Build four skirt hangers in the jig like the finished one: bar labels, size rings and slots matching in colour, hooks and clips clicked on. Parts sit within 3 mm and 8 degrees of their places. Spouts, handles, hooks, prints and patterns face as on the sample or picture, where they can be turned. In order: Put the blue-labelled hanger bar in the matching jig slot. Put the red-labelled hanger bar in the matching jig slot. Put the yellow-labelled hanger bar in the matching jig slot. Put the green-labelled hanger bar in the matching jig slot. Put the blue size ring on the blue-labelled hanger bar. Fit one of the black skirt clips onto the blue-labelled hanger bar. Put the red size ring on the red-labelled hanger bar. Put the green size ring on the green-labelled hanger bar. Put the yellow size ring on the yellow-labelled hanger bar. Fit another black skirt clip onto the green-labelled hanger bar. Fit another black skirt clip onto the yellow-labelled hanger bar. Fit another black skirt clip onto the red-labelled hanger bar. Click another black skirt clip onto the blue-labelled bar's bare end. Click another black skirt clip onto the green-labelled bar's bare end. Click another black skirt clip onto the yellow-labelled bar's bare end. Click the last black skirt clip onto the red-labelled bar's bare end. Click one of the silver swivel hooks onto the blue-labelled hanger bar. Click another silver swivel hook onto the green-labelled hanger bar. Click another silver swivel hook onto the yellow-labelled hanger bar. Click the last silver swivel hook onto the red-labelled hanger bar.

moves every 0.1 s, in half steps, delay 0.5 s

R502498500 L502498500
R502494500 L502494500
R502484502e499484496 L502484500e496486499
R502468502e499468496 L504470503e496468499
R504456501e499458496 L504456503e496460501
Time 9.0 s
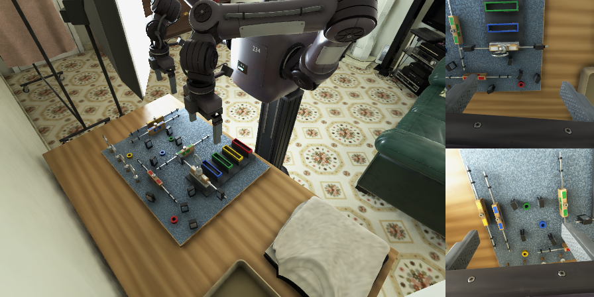C546 R444627457500600500562500421110e447546531 L488613376500600500562500421110e564537380

R504448501e501458496 L504448501e495458503
R502452500e501458496 L502452500e493458503
R502458500e499460496 L502458502e494460501
R502460502e499460496 L502460502e494462499
R502460502e499460496 L502458500e494460501
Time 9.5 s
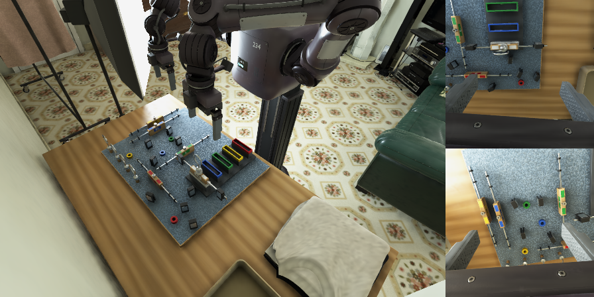C546 R444621457500600500562500421110e448540531 L488607376500600500562500421110e564531380

R502460500e499460496 L502460500e494460501
R502460500e499460496 L502460500e494462499
R502460500e499460496 L502460500e494462499
R502466500e497464495 L502466502e495464497
R502480502e495472495 L504480503e495472495
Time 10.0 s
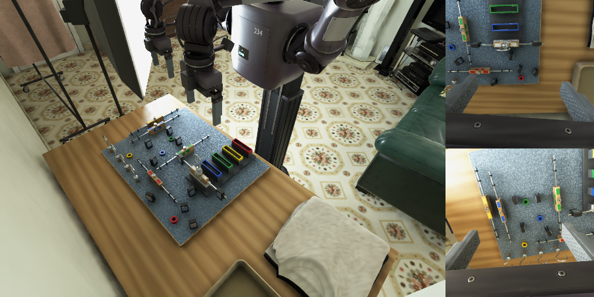C546 R444608457500600500562500421110e448529531 L488594376500600500562500421110e564519381

hold
L502500500
hold
hold
hold
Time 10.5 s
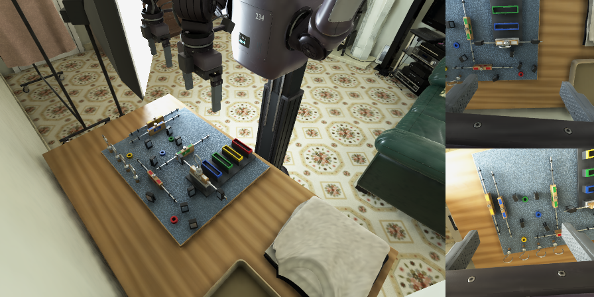C546 R444599457500600500562500421110e448520531 L488586376500600500562500421110e564510380

R504498501 B500500503
B500500514
B500499530
B500499545
B501499557
B501498564
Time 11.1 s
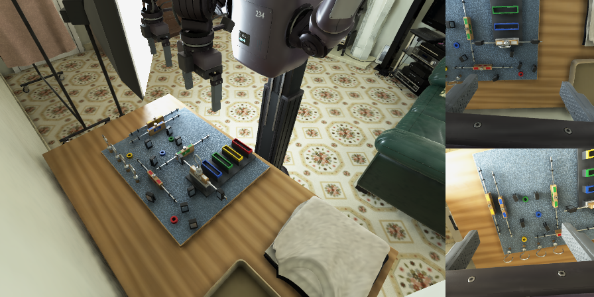C546 R444599457500600500562500421110e447518531 L488586376500600500562500421110e564509380

B500498567
B500499565
B501499558
B500499548
B500499534
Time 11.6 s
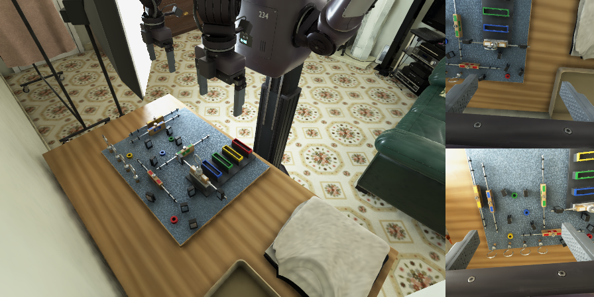C546 R449599440500600500573500432110e440518512 L505585367500600500573500432110e582509384

B500499518
hold
hold
hold
hold
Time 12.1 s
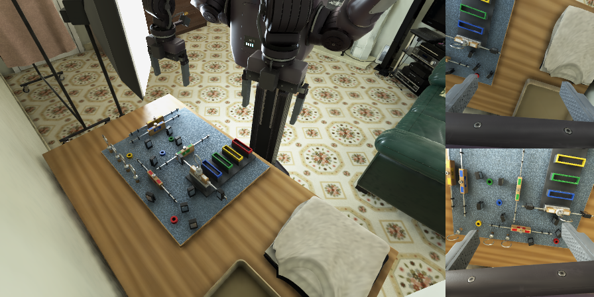C546 R460599420500600500586500449110e436518491 L530586360500600500586500449110e599509392

hold
R495506503 L506504499500504500500
R486516509498502502460 L511510498500510500500
R472530517495504503460 L517518497500516500500
R459544522493504505460 L526526495500524500460
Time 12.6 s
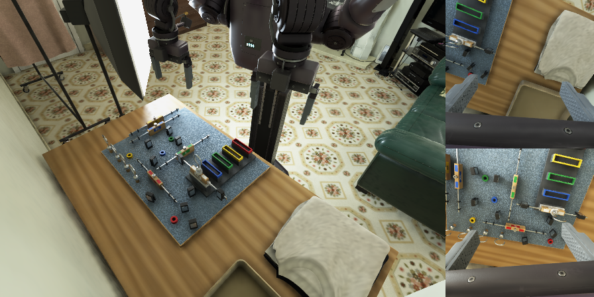C546 R461599418500600500587500451110e436518488 L533585360500600500587500451110e602509393

R449560530491506506500 L532534492500530500460
R445568538488508508500e469550551 L535538489500534500460
R444572541488508508460 L537540489500536500500
R448574542488508508460e468578557 L537540489500536502500e526526483
R454574545488508508460e471596561 L537540489498536500460e526528481
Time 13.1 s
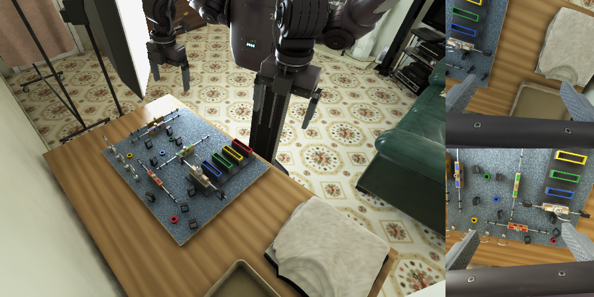C546 R457605420499600498586500450110e431523492 L536589359500600500582500443110e605510392

R455574548490508508460e479606569 L537540487498536500460e525530481
R458574553490508508463e495608574 L537540487500536500460e526532481
R464576556490508510500e511598582 L539540488500536500460
R470576557488508510500e529586586 L539540490500536500465
R473574560488508510500e544566591 L539540490500536500500e524532485
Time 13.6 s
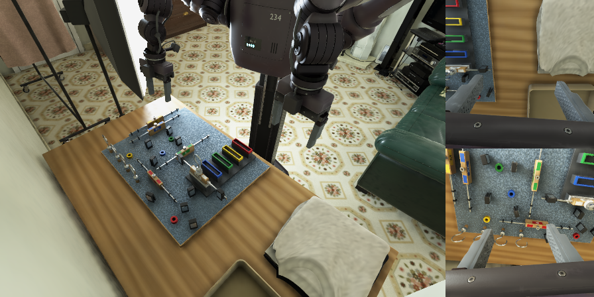C546 R441625430492599487583499444070e423544509 L545600356500600500559500419082e613516389

R477574563490508510500e553538587 L539540490500536500500e524536485
R475582568490508510500e563520589 L538542485500536500500e523536488
R482578568490508508500e562500576 L537540487498538500500e523538488
R489572563490508508500e550484555 L537540487498536500500e525540489
R494566556492506509500e532472533 L537542487500536500500e524538493
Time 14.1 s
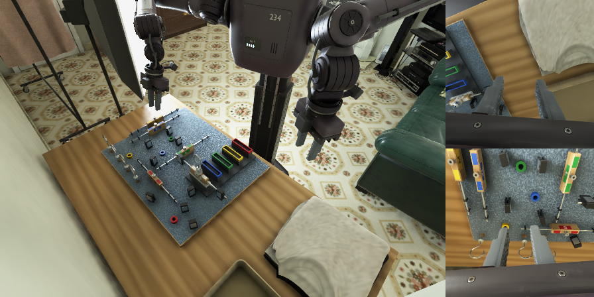C546 R431646444484596478578499438028e428570533 L555612352500600500527500404029e621525385

R496556546494504507500e510470510 L537542487500536500500e521532496
R500540529495502503500e495478497 L537542487500536500500e523532499
R501524515e489488492 L537542487500536500500e523536499
R501512506 L537540487500538500500e523540499
L537538489498538500500e524542501
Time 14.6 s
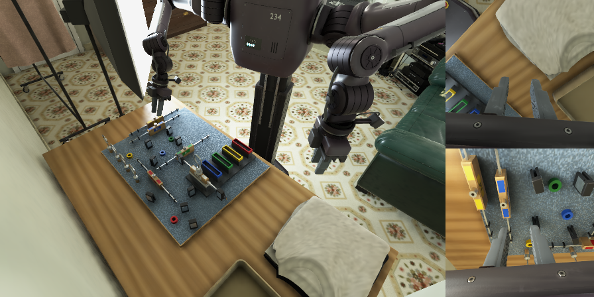C546 R426668462474592472573500432028e442569551 L565623348500600500492500400028e628535383

L537540489498536500500e522540503
L537540489500536500500e518530504
L537540489500536500500e514530503
L535540487500536500500e514532503
L537540487500536500500e515532505
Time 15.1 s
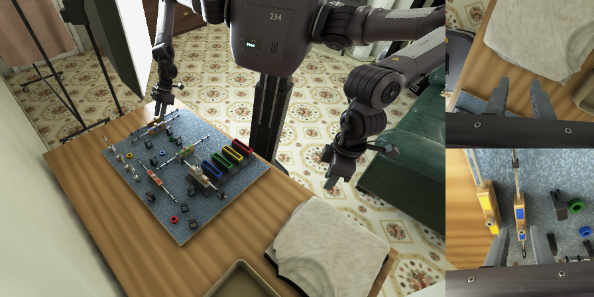C546 R425676468471591470573500431028e442565550 L575635344500600501457501410028e635546383

L537540489500536502500e515528507
L533536491500534502500e513524507
L526528491498528500500
L519520496498518500500
L511512498500510500500
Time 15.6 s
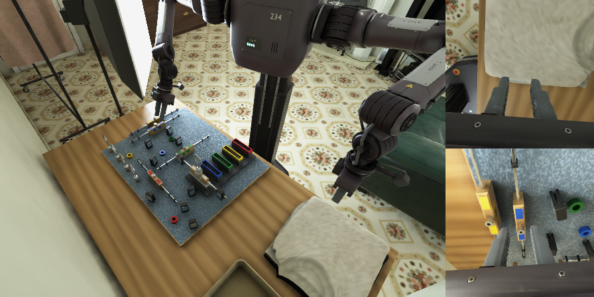C546 R425676468471591470573500431028e442565550 L585647341500600501429501430028e640555385

L504504501500506500500
hold
hold
L502498500
hold
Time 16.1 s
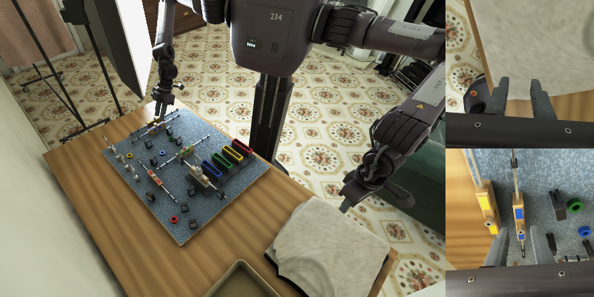C546 R425676468471591470573500431028e442565550 L592655338500600500414500449028e642559386

R502500502
R503498505
hold
hold
hold
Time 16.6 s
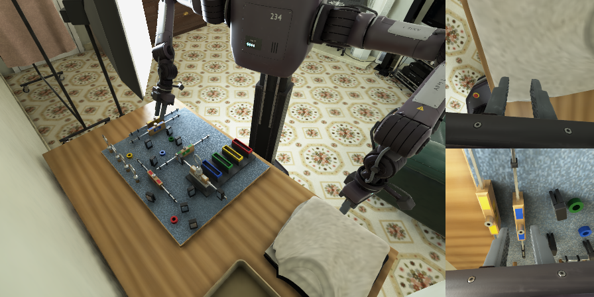C546 R425676468471591470573500431028e442565550 L593656338500600500412500452028e642559386

R500514500500502502500
R500532500e467498462
R500544500e452496445
R500550500e454504445
R502542500e467512460
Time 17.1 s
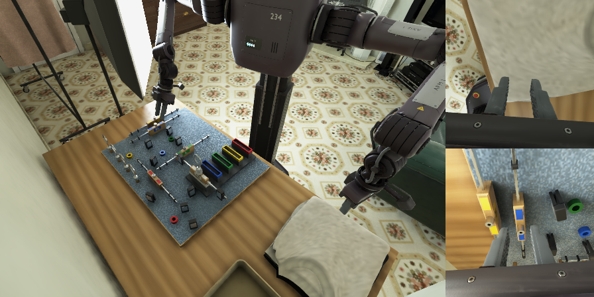C546 R425676468471591470573500431028e442565551 L593656338500600500412500452028e642559386

R502526502e479510473
R502510502
hold
R502500502
R502500502500500500472
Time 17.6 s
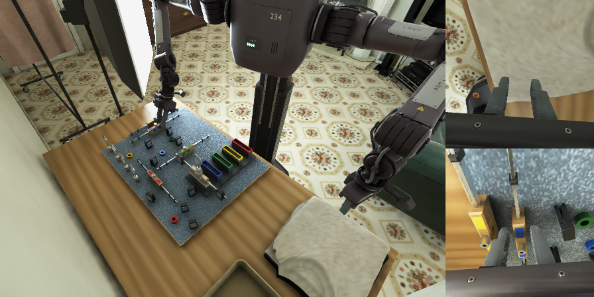C546 R425686467471591470572500431028e433565541 L593656338500600500412500452028e642559386

hold
hold
hold
hold
hold
hold
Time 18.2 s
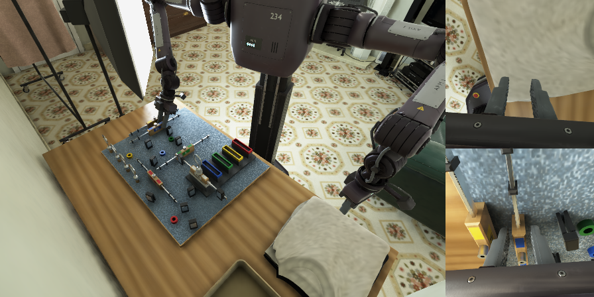C546 R425689468470591470572500431028e431566538 L593656338500600500412500452028e642559386

hold
R500488500
R500474498500498500500
R504454489500494500500e514480519 Le495500497
R509436475500488502500
R517426459500480502500
R521420441500472502500
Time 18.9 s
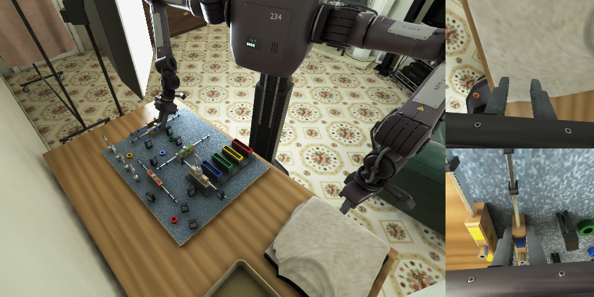C546 R425688468471591470572500431015e431566538 L593656338500600500412500452028e642559386

R526428434502466502500
R530436433502464502500
R533444431500464502500
R534450436500466502500
R539454439500466502500
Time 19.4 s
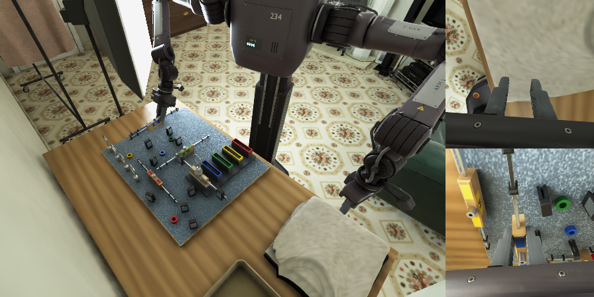C546 R428673460474591466580501440015e435562543 L593656338500600500412500452028e642559386

R541458441499464504500
R543462442499464504500
R544466444500464502500
R546472446498464502500
R548476449498466502500
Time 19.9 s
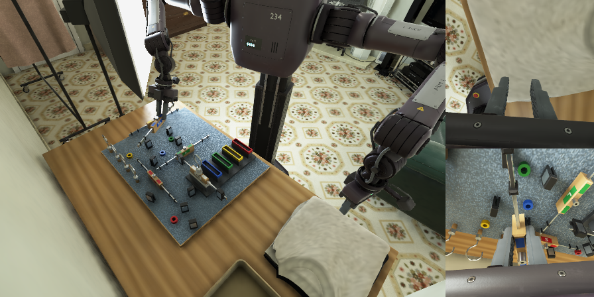C546 R438655439486590460596503474015e430565536 L593656338500600500412500452028e642559386

R551478450498466502500
R553484452500464502500
R557490455499464504500e480504428
R558496457497466504500
R560504459498466502500
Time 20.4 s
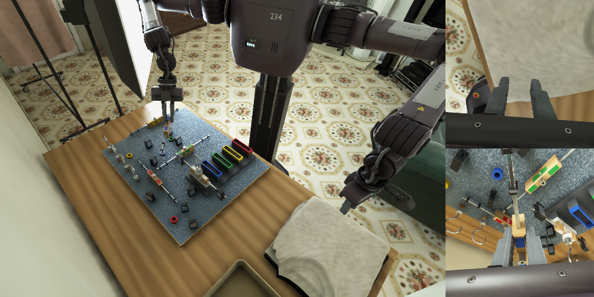C546 R451647423498590456599506509015e422569521 L593656338500600500412500452028e642559386

R563512462498464500500
R565528465496464501500
R564544467496466501500
R557564473498470502500e510532435
R545580481498476502500e512532445
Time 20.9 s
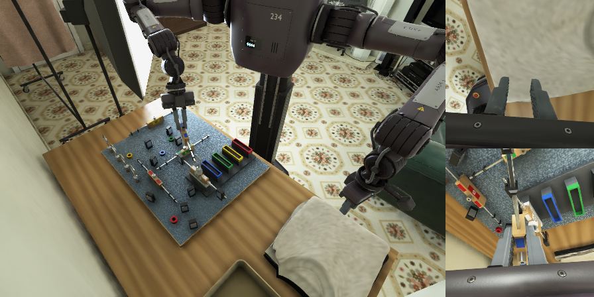C546 R466645410511590457591509542015e418571502 L593656338500600500412500452028e642559386

R529582490498486500500 L499498504
R515572497498492500500
R504552503
R499530504
R499512504
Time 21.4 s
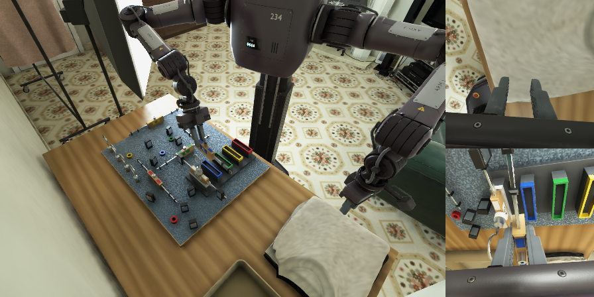C546 R482658402522589461575510566015e419577487 L593656338500600500412500452028e642559386

hold
hold
hold
hold
R498498502
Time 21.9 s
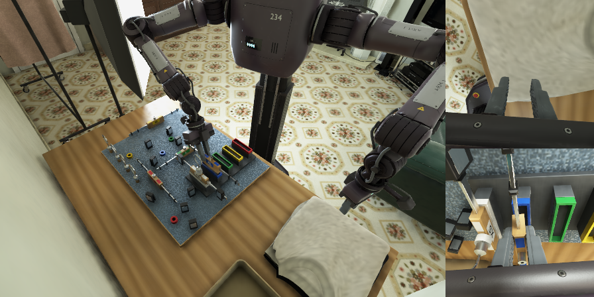C546 R485673400524589461571511569015e422585481 L593656338500600500412500452028e642559386

R496498501
hold
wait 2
R501506504502500500500
R501512506
R501512504
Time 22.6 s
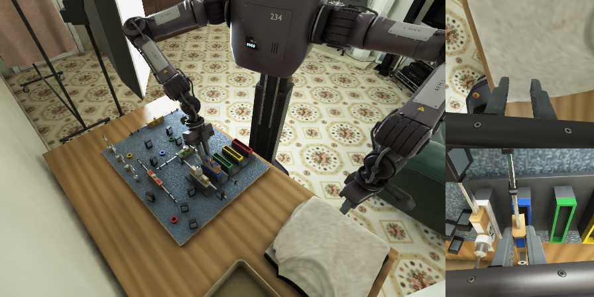C546 R485673400524589461571511569015e422585481 L593656338500600500412500452028e642559386

R501510504
R500506508
R499502512
R500502510500500498500
R499502506504500499500
R499506504509500496500
